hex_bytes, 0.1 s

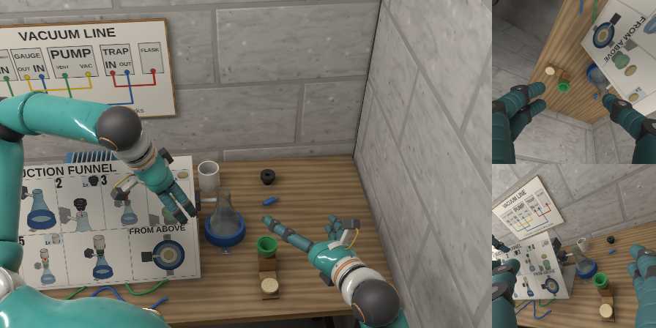R 103 789 674, -41 23 88, 86 41 29, 126, tips 0 -75 146, 12 74 147, -12 74 147. L -140 778 723, 29 94 18, -55 1 83, 68, tips 0 43 146, 12 -42 147, -12 -42 147. Base. Camera 1097, 0 68 73, 100 0 0

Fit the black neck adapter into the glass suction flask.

80080080080080080000080080080080080080080080080080080080080080080075780080080080080080080080080085788181A
